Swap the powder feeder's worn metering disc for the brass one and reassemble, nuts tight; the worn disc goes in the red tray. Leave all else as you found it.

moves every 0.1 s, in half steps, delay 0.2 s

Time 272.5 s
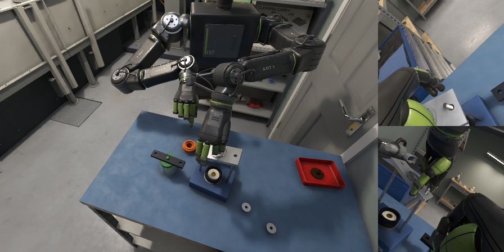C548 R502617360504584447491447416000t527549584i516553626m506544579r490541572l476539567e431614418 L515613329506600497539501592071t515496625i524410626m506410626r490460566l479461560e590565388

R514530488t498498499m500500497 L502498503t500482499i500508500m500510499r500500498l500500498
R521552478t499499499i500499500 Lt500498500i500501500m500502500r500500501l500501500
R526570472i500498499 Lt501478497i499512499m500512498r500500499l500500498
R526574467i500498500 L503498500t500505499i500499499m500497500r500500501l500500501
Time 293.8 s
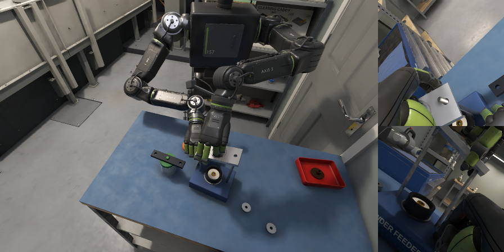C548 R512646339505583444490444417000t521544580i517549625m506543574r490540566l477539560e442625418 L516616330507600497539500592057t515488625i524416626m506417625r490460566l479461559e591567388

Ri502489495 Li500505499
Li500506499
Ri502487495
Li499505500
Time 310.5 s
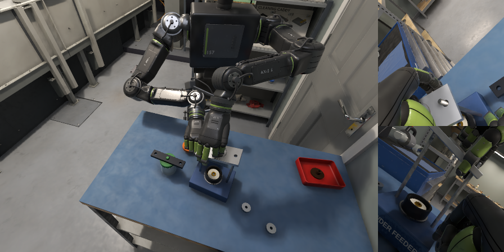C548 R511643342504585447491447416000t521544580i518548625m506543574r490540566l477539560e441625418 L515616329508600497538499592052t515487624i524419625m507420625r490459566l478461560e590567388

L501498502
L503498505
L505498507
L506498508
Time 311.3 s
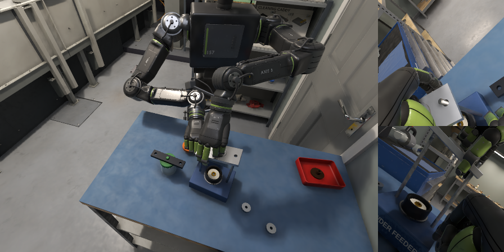C548 R511643342504585447491447416000t521544580i518548625m506543574r490540566l477539560e441625418 L515616329508600497538500592052t515487624i524419625m507420625r490459566l478461560e590567388

hold
L503496505
L505496507
L506498508
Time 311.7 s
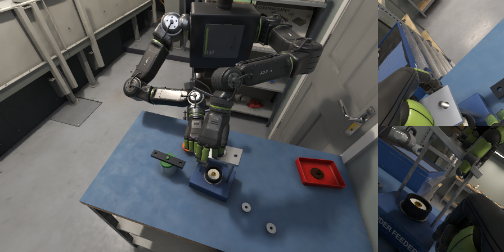C548 R511643342504585447491447416000t521544580i518548625m506543574r490540566l477539560e441625418 L515616328508600497538499592053t515487624i524419625m507420625r490459566l478461560e589567388

L503498505
L502498499
L499498496
hold
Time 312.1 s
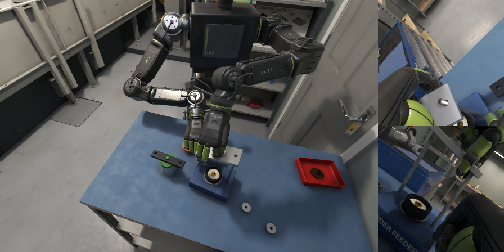C548 R511643342504585447491447416000t521544580i518548625m506543574r490540566l477539560e441625418 L515616329508600497538499592052t515487624i524419625m507420625r490459566l478461560e590567388

hold
L503496505
L505496507
L504498509
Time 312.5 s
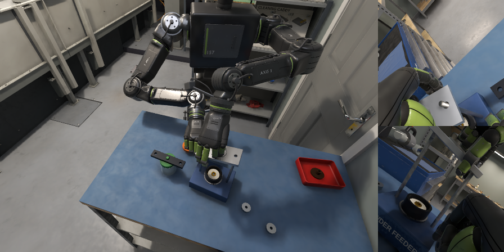C548 R511643342504585447491447416000t521544580i518548625m506543574r490540566l477539560e441625418 L515616328508600497538499592053t515487624i524419625m507420625r490459566l478461560e590567388

L503498505e501494502
L502498499
L499496496
hold
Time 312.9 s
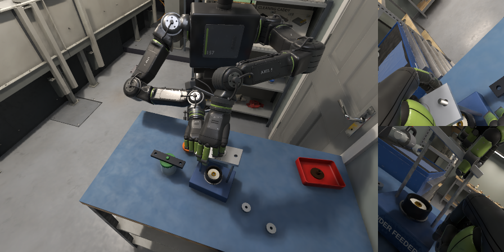C548 R511643342504585447491447416000t521544580i518548625m506543574r490540566l477539560e441625418 L515616329508600497538500592052t515487624i524419625m507420625r490459566l478461560e590567388

hold
L503498505
L505498507
L506498508
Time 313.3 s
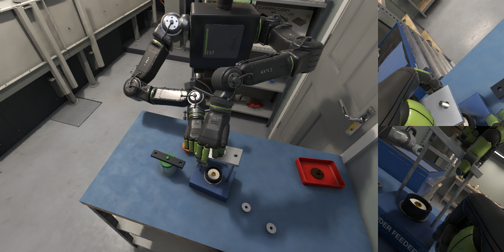C548 R511643342504585447491447416000t521544580i518548625m506543574r490540566l477539560e441625418 L515616329508600497538499592053t515487624i524419625m507420625r490459566l478461560e590566388

L503498505
L500498500
hold
hold
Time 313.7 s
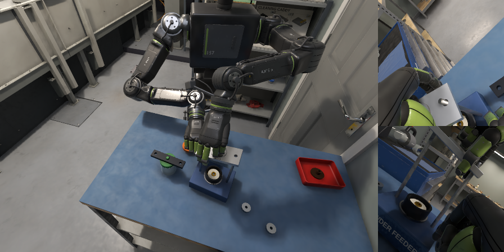C548 R511643342504585447491447416000t521544580i518548625m506543574r490540566l477539560e441625418 L515616329508600497538499592052t515487624i524419625m507420625r490459566l478461560e590566388

hold
L503496500
L502496499
hold
L500498500
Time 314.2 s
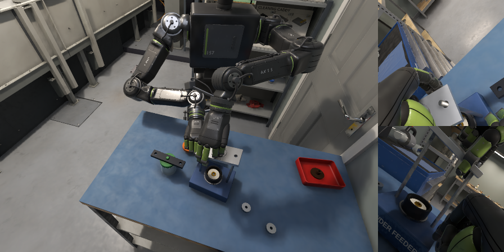C548 R511643342504585447491447416000t521544580i518548625m506543574r490540566l477539560e441625418 L515616328508600497538499592053t515487624i524419625m507420625r490459566l478461560e590566388

L502498503
L505498507
L505498507t500499500
L505498507
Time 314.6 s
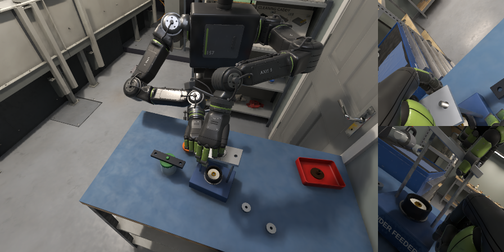C548 R511643342504585447491447416000t521544580i518548625m506543574r490540566l477539560e441625418 L515616329508600497538499592053t515487624i524419625m507420625r490459566l478461560e589567388

hold
L502496499
L499496496
L499498498
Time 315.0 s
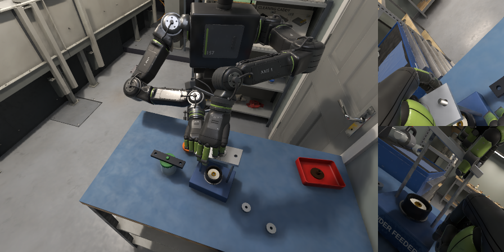C548 R511643342504585447491447416000t521544580i518548625m506543574r490540566l477539560e441625418 L515616329508600497538499592052t515487624i524419625m507420625r490459566l478461560e590567388

hold
L503498505
L506498508
L506498508
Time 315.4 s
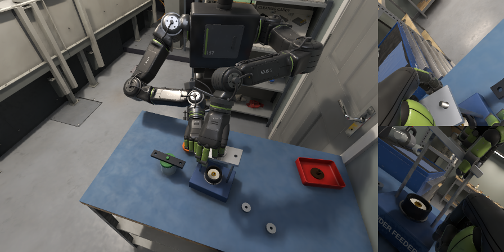C548 R511643342504585447491447416000t521544580i518548625m506543574r490540566l477539560e441625418 L515616328508600497538499592053t515487624i524419625m507420625r490459566l478461560e589567388

L502498503
L502496499
hold
L501498502
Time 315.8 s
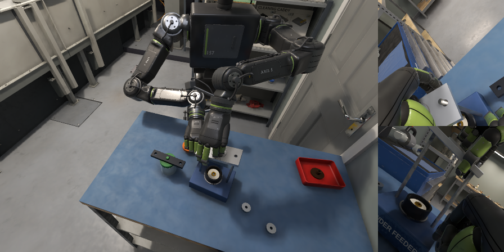C548 R511643342504585447491447416000t521544580i518548625m506543574r490540566l477539560e441625418 L515616329508600497538499592052t515487624i524419625m507420625r490459566l478461560e590567388

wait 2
Lt500494500i500506500m500506500
Lt500497500i500502500m500502500
Lt501486498i499507499m499507498r500500498l501500498
Lt502475495i499510499m499510497r500500497
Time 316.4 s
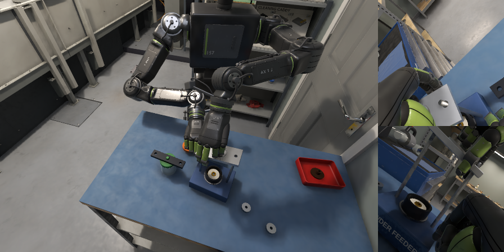C548 R511643342504585447491447416000t521544580i518548625m506543574r490540566l477539560e441625418 L515616329508600497538499592051t515486624i524420625m507421625r490459566l478461560e590567388

Lt503467490i499515497m499514495l501499497
L502496499498500501500t502470491m500510497r500500497l501499497
Lt503470491i498520496m500511497r500500497
L502490499500500503500t502474492m500511497l500500498
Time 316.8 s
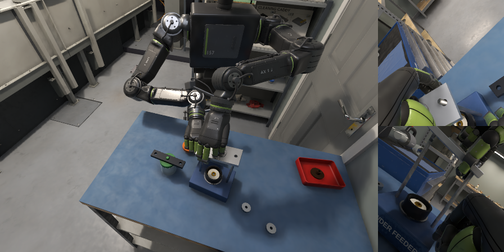C548 R511643342504585447491447416000t521544580i518548625m506543574r490540566l477539560e441625418 L515617329508600497538499592037t515478623i524424625m506430623r490459563l479461558e590567388

L502488499501500504500t502475493i498518497r500500497l500500498
L502486499502500503500l500500498
L502486499502500503500
L503486500501500504500t502473492r500499497l500499498
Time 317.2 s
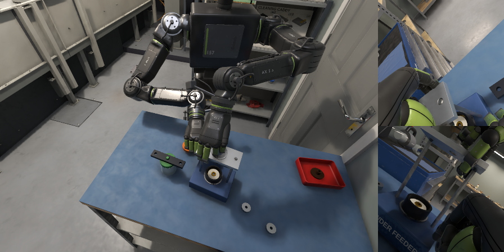C548 R511643342504585447491447416000t521544580i518548625m506543574r490540566l477539560e441625418 L515616329506600497538500592030t516474622i523427624m506433623r490459560l479460555e591567388

L503486500501500504500
L503486500502500503500
L503488500502500503500
L503490500r500499499l500499499
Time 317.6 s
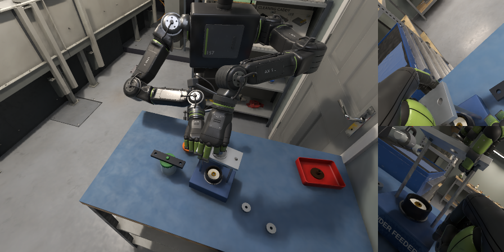C548 R511643342504585447490447416000t521544580i518548625m506543574r490540566l477539560e441625418 L515615329503600499538500592030t516475623i524427625m506433623r490459557l478459552e592567388

hold
hold
hold
hold
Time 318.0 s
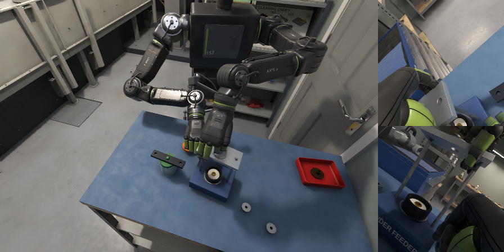C548 R511643342504585447490447416000t521544580i518548625m506543574r490540566l477539560e441625418 L515613329501600500538500592030t516475623i524427625m506432623r490458556l478458551e592567388

L502500503496502498500
L502502503492502496500
L501502502492500496500
L501500502494500495500
L502502503494502495500
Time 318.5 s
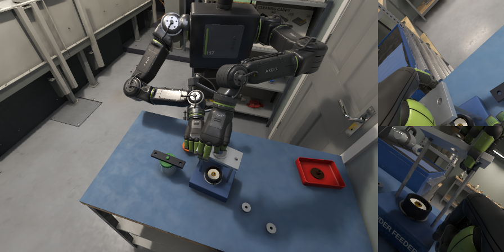C548 R511643342504585447491447416000t521544580i518548625m506543574r490540566l477539560e441625418 L515614329503600497539501592030t516475623i524427625m506433623r490458556l478458551e592567388

L501504502494502495500
L501504502494500495500
L502496503501500502500
hold
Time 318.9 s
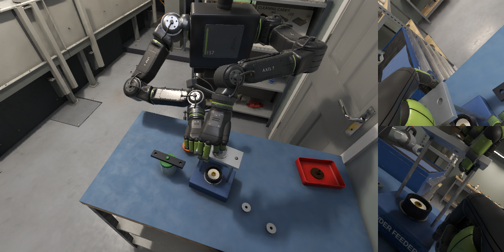C548 R511643342504585447491447416000t521544580i518548625m506543574r490540566l477539560e441625418 L515615329506600493539504592030t516475623i523427625m506433623r490458556l478458551e592566388

hold
Lt501474492r499499500
hold
hold
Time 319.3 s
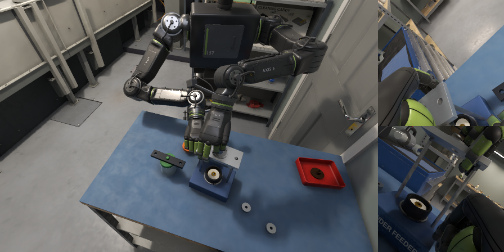C548 R511643342504585447491447416000t521544580i518548625m506543574r490540566l477539560e441625418 L515615329505600493539504592030t515475623i524427625m506433623r490457556l478458551e592567388

hold
L501500502
L501504502497500500500
L502506503
L501506502498502501500
L501506502
L502506503498500501500
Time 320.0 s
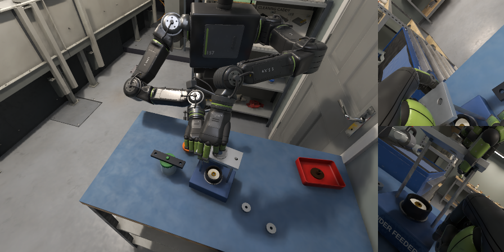C548 R511643342504585447491447416000t521544580i518548625m506543574r490540566l477539560e441625418 L515616329506600492538505592030t515475623i523427625m506433623r490457556l478458551e592567388

L501506502498500501500
L501506502
L502502503497500500500
hold
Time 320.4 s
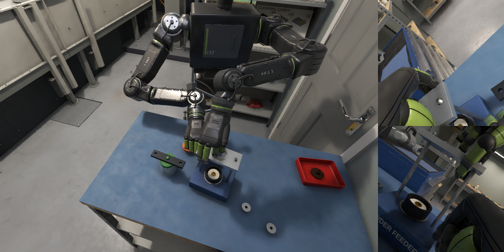C548 R511643342504585447491447416000t521544580i518548625m506543574r490540566l477539560e441625418 L515618329504599491539507592030t515475623i523427625m506433623r490457556l478458551e593569388

hold
hold
R488486528 L503494500503502505500t501487497i499509498m500505498
R474476553 L504494499507502510500t499500500i500501500m500501500
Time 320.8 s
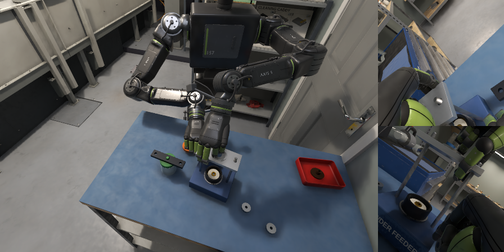C548 R511643342504585447491447416000t521544580i518548625m506543574r490540566l477539560e441625418 L515619329505599490538507592030t515475623i523427625m506433623r490457556l478458551e593569388

R465470561503502500500 L506494501508502511500t500502500i500498500m500498500
R464470560508506501500 L506494501508502511500t499501500i500497500m500497500
R468472545520512503500e485480496 L506494498510502510500
R471476532529516506500e503478476 L506496498510502510500
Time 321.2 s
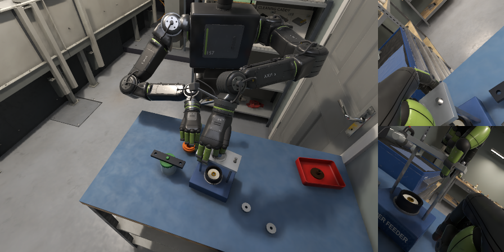C548 R506639350503585447490448415000t521544580i518548625m506543574r490540566l477539560e435624423 L515618329499600494539506592035t515478623i524426625m506432623r490457556l478458551e595570388

R471476525532518507500e511482470 L504496499508502511500
R470478524533520506500e515484470 L504496499508502511500
R468476525533520506500 L503496500508502511500
R470476524533520506500e513476466 L504494502508500511500t499497499
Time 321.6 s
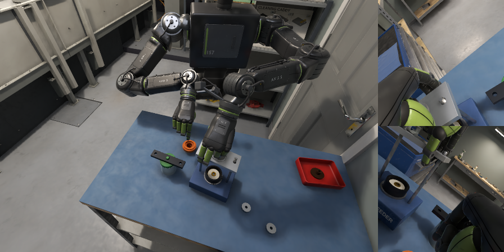C548 R499634359496593463482463409000t521544580i518548625m506543574r490540566l477539560e434620420 L515618328491600501540503592038t515480623i524424624m506430623r490457556l478458551e597572388

R472478522533518506500e490428455
R471480521532518507500e471380452 L503496500t499496499
R469480519529518506500e469382466
R475482517525516504500e485414479
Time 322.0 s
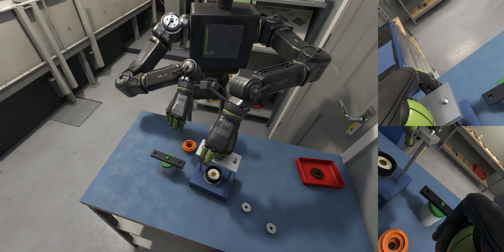C548 R492630365489599488470486406000t521544580i518548625m506543574r490540566l477539560e435612413 L515618329484599506540501592039t515480623i524423624m506429623r490457556l478458551e599574388

R486488512514510502500e493454490 Lt498495499m500501500
hold
Lt499495499
Lt499495499i500501500
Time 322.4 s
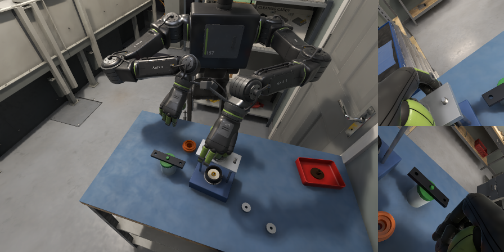C548 R486627369485599506460500408000t521544580i518548625m506543574r490540566l477539560e430593408 L515618328484599506540501592039t515480623i524423624m506429623r490457556l478458551e599574388

Lt499494499
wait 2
L502500503
L502502503t499494500i500501501
L502502503t499494500
L502504503
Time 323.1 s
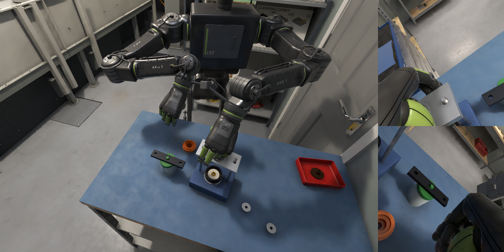C548 R486627369485599507460500408000t521544580i518548625m506543574r490540566l477539560e430593408 L515618329484599506540501592037t515479622i524423625m506430623r490457556l478458551e599574388

L502508503i500502500
L502512503
L502510503
L503510500i499503499
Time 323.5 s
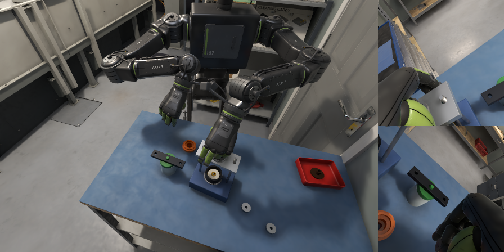C548 R486627369485599507460500408000t521544580i518548625m506543574r490540566l477539560e430593408 L515619329484599506540501592036t514477623i524423626m506430623r490457556l478458551e599575388

L503510500501502502500t500496499
L502510503
L504508502
L503506500t500497499
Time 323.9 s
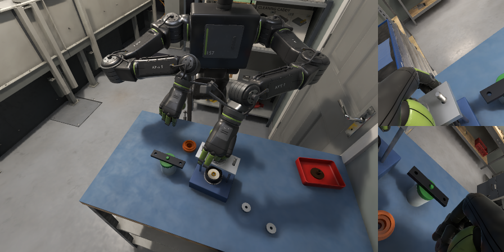C548 R486627369486599507460500408000t521544580i518548625m506543574r490540566l477539560e430593408 L515622329484598507541501591036t514477623i523424625m506430623r490457556l478458551e600577388

Li500503500
hold
hold
L502500503t500497500
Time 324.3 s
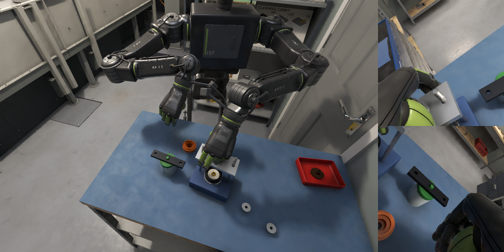C548 R486627369485599507460500408000t521544580i518548625m506543574r490540566l477539560e430593408 L515624329484598507541501591035t515477622i523424625m506430623r490457556l478458551e600578388

L502504503t500498500i500502500
L502508503
L502508503e493500497
L502508503
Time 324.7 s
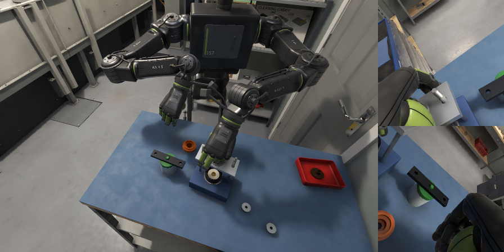C548 R486628369485599507460500408000t521544580i518548625m506543574r490540566l477539560e430593408 L515625329484598507541500591036t515478623i523424625m506430623r490457556l478458551e600578388

L501508502500500500500i500502499
L502510503
L502508503
L502508503
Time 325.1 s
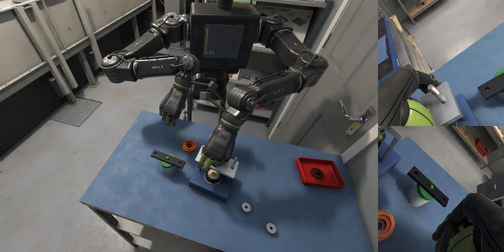C548 R486627369485599507460500408000t521544580i518548625m506543574r490540566l477539560e430593408 L515628329484598507541500591036t515478623i523424625m506430623r490457556l478458551e599578388

L503508500t500498500
L503508500
L502508503
L502508503i500501500
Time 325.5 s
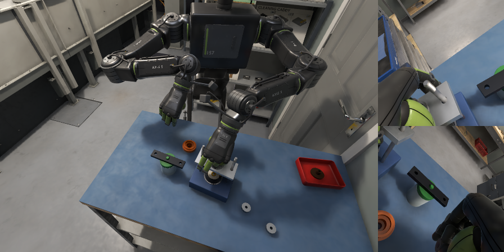C548 R486627369485599507460500408000t521544580i518548625m506543574r490540566l477539560e430593408 L515630329484598507541500591036t515478623i523424624m506430623r490457556l478458551e599580388

L502508503i500501501
L502508503
L502508503
L501508502
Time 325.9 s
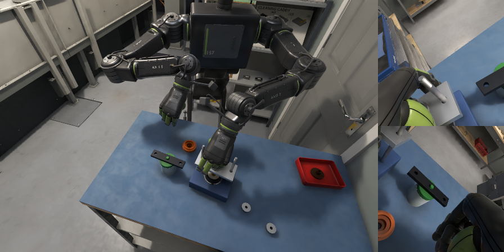C548 R486628369485599507460500408000t521544580i518548625m506543574r490540566l477539560e430593408 L515632329484598507541500591036t515478623i524423625m506430623r490457556l478458551e599581388

L501508502t500499499
L502508503
L502508503
L502508503i500502499
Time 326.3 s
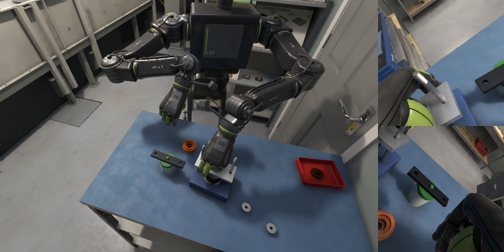C548 R486627369485599507460500408000t521544580i518548625m506543574r490540566l477539560e430593408 L515635329484598507541500591036t515478623i524423625m506430623r490457556l478458551e599583388

L502508503
L502508503t500498500
L501506502i500502500
L501502502
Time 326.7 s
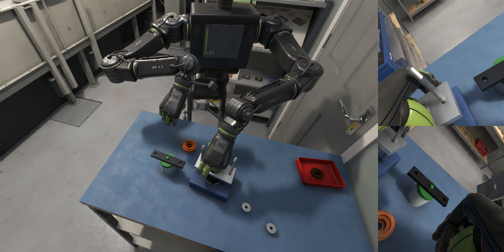C548 R486627369485599507460500408000t521544580i518548625m506543574r490540566l477539560e430593408 L515637329484598507541500591036t515478622i524424624m506430623r490457556l478458551e599584388

hold
Lt500499501i500501500
hold
hold
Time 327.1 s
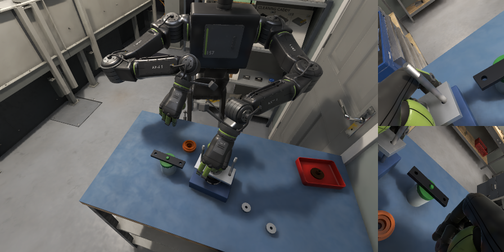C548 R486627369485599507460500408000t521544580i518548625m506543574r490540566l477539560e430593408 L515638329484598507541500591036t515478622i524424625m506430623r490457556l478458551e599585388

hold
L502496503t501497499
hold
hold
Lt500499500i499500500m500498500
